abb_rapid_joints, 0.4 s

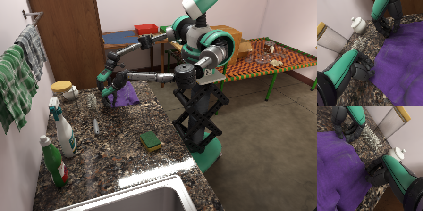R joints 73 27 -72 73 60 -55 14, 633 -63 158, 1 -1 -100, 86 51 1, 10, tips 15 34 124, 21 60 125, 4 59 125, -13 55 122, -28 58 109. L joints 84 34 -91 77 72 -47 19, 623 95 157, -1 0 -100, -87 49 1, 8, tips 15 -35 124, 21 -59 125, 4 -55 126, -13 -52 122, -28 -57 110. Torso joints 294. Base. Camera 668 1126 826, -26 -78 -57, -95 32 -1
T_ROB_R: MoveAbsJ [72.6,27.1,-72.1,72.8,60.4,-55.0,14.1], vmax, fine, tool0;
T_ROB_R: g_MoveTo 10.3;
T_ROB_R: Set_thumb [15.4,34.5,124.3];
T_ROB_R: Set_index [21.0,60.1,125.1];
T_ROB_R: Set_middle [4.0,59.4,125.0];
T_ROB_R: Set_ring [-12.9,55.3,121.9];
T_ROB_R: Set_little [-27.9,57.7,109.4];
T_ROB_L: MoveAbsJ [84.4,34.3,-90.9,77.3,71.9,-46.6,19.3], vmax, fine, tool0;
T_ROB_L: g_MoveTo 7.6;
T_ROB_L: Set_thumb [15.1,-34.5,124.5];
T_ROB_L: Set_index [21.0,-58.7,125.4];
T_ROB_L: Set_middle [4.0,-55.5,125.5];
T_ROB_L: Set_ring [-12.8,-52.4,122.1];
T_ROB_L: Set_little [-28.0,-57.4,109.6];
Set_torso [294.1];
Set_base [0.0,0.0,0.0];

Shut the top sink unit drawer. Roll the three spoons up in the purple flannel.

T_ROB_R: MoveAbsJ [72.6,27.0,-72.1,72.6,60.4,-55.0,14.0], vmax, fine, tool0;
T_ROB_R: g_MoveTo 0.0;
T_ROB_R: Set_thumb [15.5,40.7,124.3];
T_ROB_R: Set_index [21.0,53.8,125.2];
T_ROB_R: Set_middle [4.0,52.0,125.1];
T_ROB_R: Set_ring [-12.9,47.4,121.9];
T_ROB_R: Set_little [-28.0,49.8,109.4];
T_ROB_L: MoveAbsJ [84.2,34.2,-90.9,77.1,71.9,-46.5,19.2], vmax, fine, tool0;
T_ROB_L: g_MoveTo 0.0;
T_ROB_L: Set_thumb [15.1,-42.6,124.9];
T_ROB_L: Set_index [21.1,-50.9,125.5];
T_ROB_L: Set_middle [4.0,-47.0,125.7];
T_ROB_L: Set_ring [-12.8,-47.3,122.1];
T_ROB_L: Set_little [-27.1,-49.6,109.6];
